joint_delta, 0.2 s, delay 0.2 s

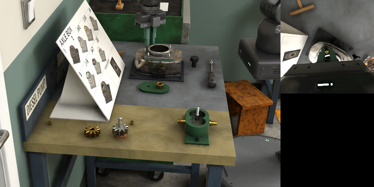R joints -17 43 78 0 59 81, 599 94 950, 0 0 -100, -90 -44 0, 14. Torso joints 475. Base. Camera 775 1700 1608, -8 -87 -48, -100 8 2

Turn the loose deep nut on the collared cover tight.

R513509481500511487499 B500500500
